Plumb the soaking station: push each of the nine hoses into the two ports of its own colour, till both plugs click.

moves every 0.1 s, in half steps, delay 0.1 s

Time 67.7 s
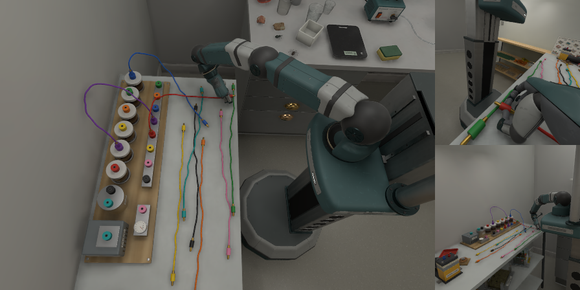C564 R528748428548588508522497403001t518534606i523557609m507544565e547658398

R463420460511492507500t501505498i497492495m500501498
R452406449522492512500t502506497i499490494
R442402438530494519500t502508496i500488493
R435402431535494526500t502510495i502487492
R433408426538496532500t501512494i503486491
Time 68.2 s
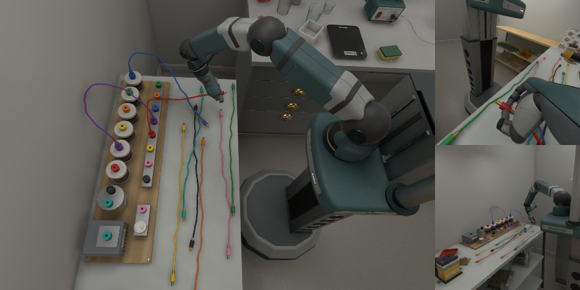C564 R515726416537589528528518406002t519534606i518558608m507545563e540625388

R430416424537498536500t501513493i502484490
R430422422533498538500t502514493i500484489
R426426420529498541500
R424430421526498545500
R422434419522500546500
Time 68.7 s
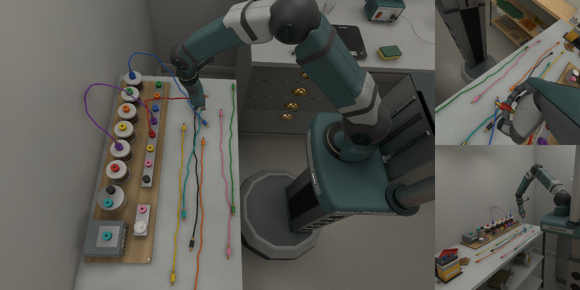C564 R494705395506584554517553417002t518534606i520557608m507545563e545592365

R419436415516502548500
R417440413512502549500
R415440412508502549500
R414440408504502552500
R416440407500502552500
